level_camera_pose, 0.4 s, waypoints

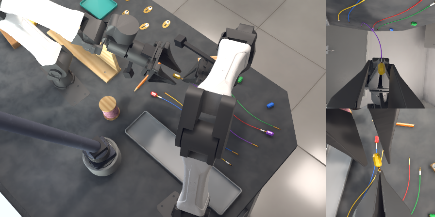R -26 948 568, -50 85 15, 30 1 95, 2. L -57 945 577, 87 40 -29, 37 -13 92, 36. Camera 1073, -8 89 45, 100 9 0
R493737392450585515530501595002 L486736394587540471537487592036

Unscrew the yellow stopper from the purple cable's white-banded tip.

R493737392450585515530501595000 L485737394586541471550422538035
